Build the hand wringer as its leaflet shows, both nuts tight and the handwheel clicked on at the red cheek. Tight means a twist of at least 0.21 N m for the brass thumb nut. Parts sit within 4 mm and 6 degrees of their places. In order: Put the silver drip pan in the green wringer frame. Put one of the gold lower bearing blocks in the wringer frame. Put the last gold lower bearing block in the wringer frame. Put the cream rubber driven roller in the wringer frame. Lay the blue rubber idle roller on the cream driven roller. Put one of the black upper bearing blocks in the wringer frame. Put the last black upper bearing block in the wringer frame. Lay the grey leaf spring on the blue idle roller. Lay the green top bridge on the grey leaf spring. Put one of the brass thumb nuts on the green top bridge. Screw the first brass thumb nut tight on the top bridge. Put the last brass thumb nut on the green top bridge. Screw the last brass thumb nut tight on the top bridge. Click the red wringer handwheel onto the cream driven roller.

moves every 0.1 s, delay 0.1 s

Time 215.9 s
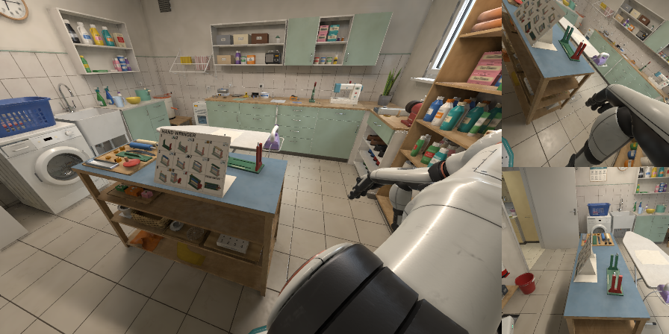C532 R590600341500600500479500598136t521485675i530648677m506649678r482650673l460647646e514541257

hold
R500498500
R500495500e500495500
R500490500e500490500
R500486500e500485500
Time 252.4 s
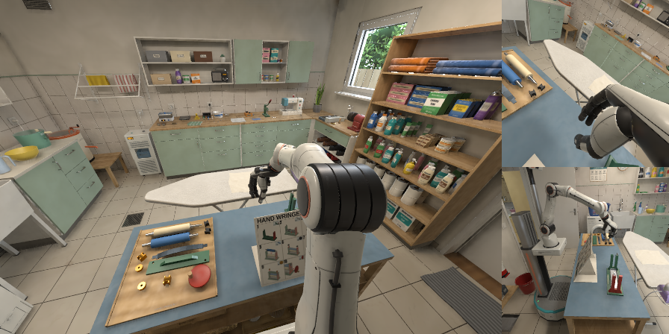C532 R502646408494598480451515586031t521541677i534593678m509593678r486557594l470556585e528545297

R440504480500494504500
R439505480500494504500
R439506480500495504500
R440507479499495504500
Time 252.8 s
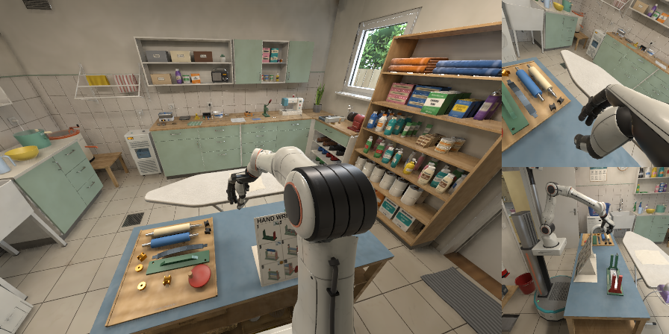C532 R475648400492597479443513581030t521541677i534593678m509593678r486557594l470556585e523545295

R440507479499494504500
R440508480500494504500
R440509480500494504500
R440510480500494504500
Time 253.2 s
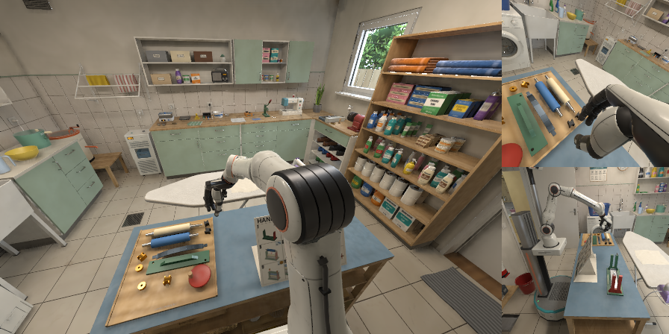C532 R449652391491597477435512575030t521541677i534593678m509593678r486557594l470556585e516546296

R440511480500494504500
R441511480500494505500
R441513480500494505500
R442514481500494505500
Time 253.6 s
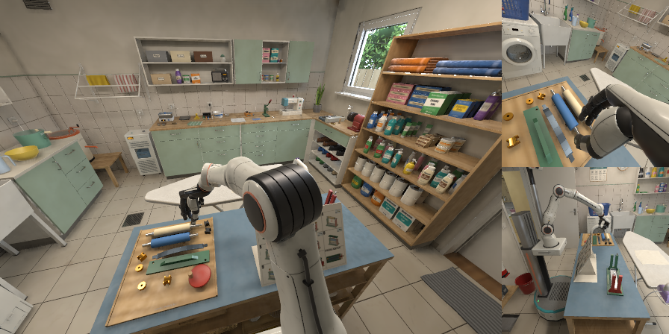C532 R423657383489596475428510568030t521541677i534593678m509593678r486557594l470556585e507549300

R441516481500494505500
R442518481500493505500
R444520481499493505500
R447522482499493505500
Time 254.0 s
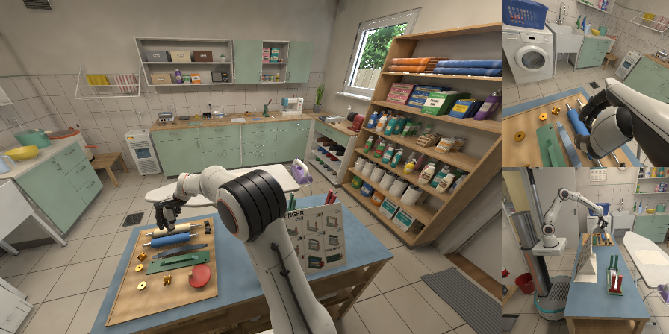C532 R397664374488595473421507560030t521541677i534593678m509593678r486557594l470556585e495556305

R453523485500493506500
R460524487500493506500
R470525490500495505500
R479525493
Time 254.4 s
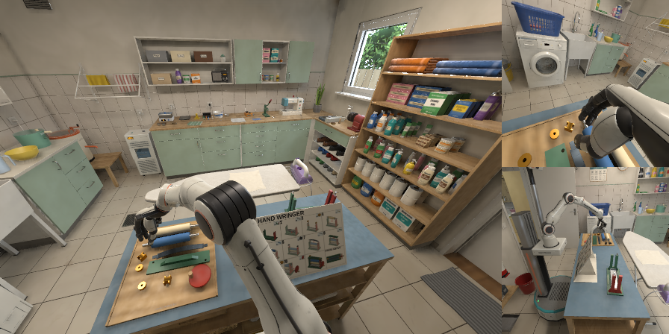C532 R377674367486594470414503550030t521541677i534593678m509593678r486557594l470556585e483567310

R488522496500499503500
R495517498
R500509500
R501502500501501501500
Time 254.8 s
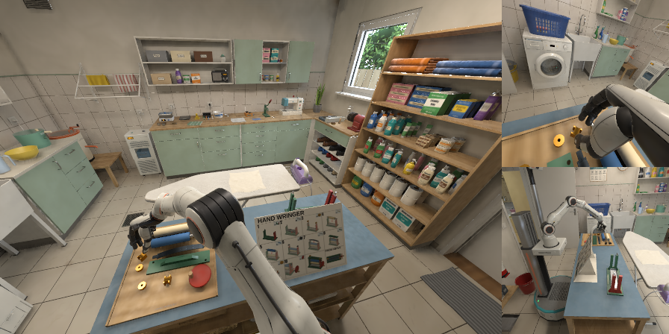C532 R370684365485594469412501548030t521541677i534593678m509593678r486557594l470556585e478573313

hold
hold
hold
hold
R502499500
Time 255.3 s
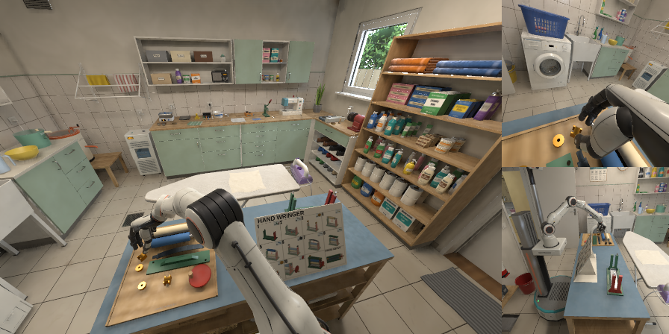C532 R370685365484594470412500548030t521541677i534593678m509593678r486557594l470556585e478573313

R503499500
hold
hold
hold
R497504497500499500500
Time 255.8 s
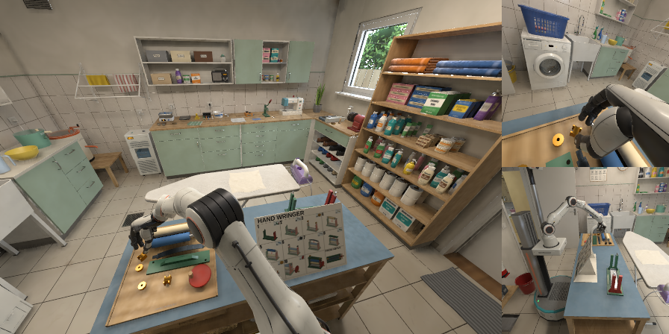C532 R370685366484594470412500548030t521541677i534593678m509593678r486557594l470556585e478573313

R493509496
R492515495500498500500
R494517496
R497518497500499500500
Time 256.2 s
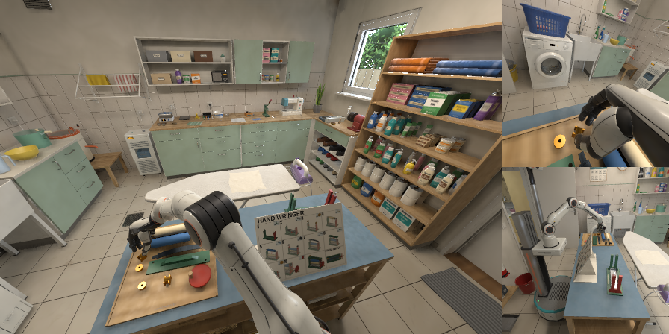C532 R368689364484594469412501547030t521541677i534593678m509593678r486557594l470556585e476576314

R499516499
R500513499
R501509499
R501504499
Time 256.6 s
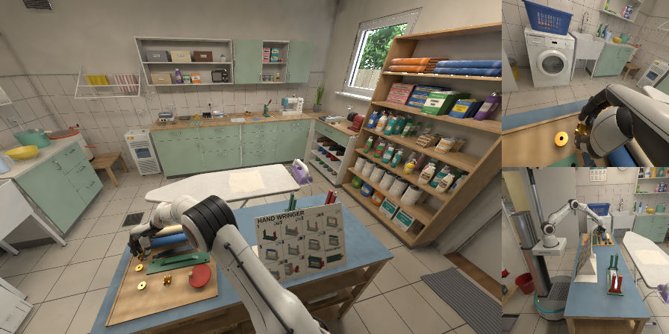C532 R367696364485594469411501546030t521541677i534593678m509593678r486557594l470556585e473581315

hold
hold
hold
Rt500505500i500495500m500495500
hold
